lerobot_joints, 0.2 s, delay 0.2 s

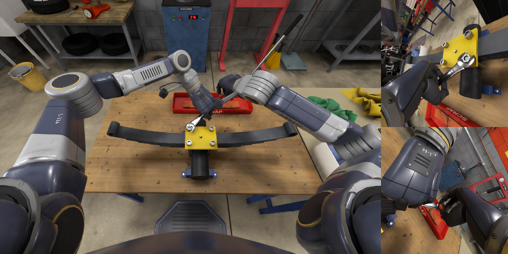R joints 48 73 -82 111 38 -71 33, 542 -147 218, 27 -15 -95, 89 41 19, 6, tips 15 42 120, 28 74 128, 6 51 121, -10 43 56, -22 42 51. L joints 11 85 -91 63 122 -74 -102, 487 -61 163, 20 -20 -96, 79 62 3, 0, tips 17 -41 106, 19 -50 108, 7 -45 64, -10 -43 57, -22 -41 51. Torso joints 595. Base. Head 0 56. Camera 106 -2 644, 56 0 -83, 0 -100 0
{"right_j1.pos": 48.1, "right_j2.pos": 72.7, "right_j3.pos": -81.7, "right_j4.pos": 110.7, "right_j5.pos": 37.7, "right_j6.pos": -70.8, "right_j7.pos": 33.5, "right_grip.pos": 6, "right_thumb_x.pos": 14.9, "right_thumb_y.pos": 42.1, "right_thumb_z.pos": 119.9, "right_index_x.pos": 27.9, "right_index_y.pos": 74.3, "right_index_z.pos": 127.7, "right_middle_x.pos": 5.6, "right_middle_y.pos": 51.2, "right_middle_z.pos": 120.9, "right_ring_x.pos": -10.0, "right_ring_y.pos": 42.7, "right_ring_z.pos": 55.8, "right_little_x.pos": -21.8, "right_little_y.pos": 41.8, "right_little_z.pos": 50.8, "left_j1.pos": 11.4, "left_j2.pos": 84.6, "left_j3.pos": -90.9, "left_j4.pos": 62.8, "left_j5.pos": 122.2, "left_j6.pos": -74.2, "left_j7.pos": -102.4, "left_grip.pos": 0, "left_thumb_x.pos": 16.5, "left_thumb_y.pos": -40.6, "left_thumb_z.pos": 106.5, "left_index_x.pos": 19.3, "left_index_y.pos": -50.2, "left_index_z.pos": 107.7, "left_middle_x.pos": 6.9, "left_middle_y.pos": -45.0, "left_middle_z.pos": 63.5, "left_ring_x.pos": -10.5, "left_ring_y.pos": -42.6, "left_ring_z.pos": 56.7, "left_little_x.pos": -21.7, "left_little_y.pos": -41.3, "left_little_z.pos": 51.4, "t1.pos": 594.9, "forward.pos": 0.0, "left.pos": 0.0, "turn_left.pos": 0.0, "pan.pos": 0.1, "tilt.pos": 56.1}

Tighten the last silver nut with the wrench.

{"right_j1.pos": 48.2, "right_j2.pos": 72.6, "right_j3.pos": -81.8, "right_j4.pos": 110.9, "right_j5.pos": 37.7, "right_j6.pos": -70.6, "right_j7.pos": 33.5, "right_grip.pos": 0, "right_thumb_x.pos": 16.1, "right_thumb_y.pos": 52.8, "right_thumb_z.pos": 115.4, "right_index_x.pos": 23.0, "right_index_y.pos": 53.2, "right_index_z.pos": 122.7, "right_middle_x.pos": 6.4, "right_middle_y.pos": 56.9, "right_middle_z.pos": 123.7, "right_ring_x.pos": -10.1, "right_ring_y.pos": 42.5, "right_ring_z.pos": 55.9, "right_little_x.pos": -21.4, "right_little_y.pos": 41.7, "right_little_z.pos": 50.8, "left_j1.pos": 8.1, "left_j2.pos": 84.0, "left_j3.pos": -89.6, "left_j4.pos": 57.4, "left_j5.pos": 124.1, "left_j6.pos": -76.5, "left_j7.pos": -101.6, "left_grip.pos": 0, "left_thumb_x.pos": 18.9, "left_thumb_y.pos": -52.4, "left_thumb_z.pos": 99.3, "left_index_x.pos": 21.4, "left_index_y.pos": -41.1, "left_index_z.pos": 101.7, "left_middle_x.pos": 6.9, "left_middle_y.pos": -45.1, "left_middle_z.pos": 63.6, "left_ring_x.pos": -10.7, "left_ring_y.pos": -42.8, "left_ring_z.pos": 56.5, "left_little_x.pos": -21.3, "left_little_y.pos": -41.6, "left_little_z.pos": 51.9, "t1.pos": 595.0, "forward.pos": -0.1, "left.pos": 0.0, "turn_left.pos": 0.0, "pan.pos": 0.1, "tilt.pos": 56.0}
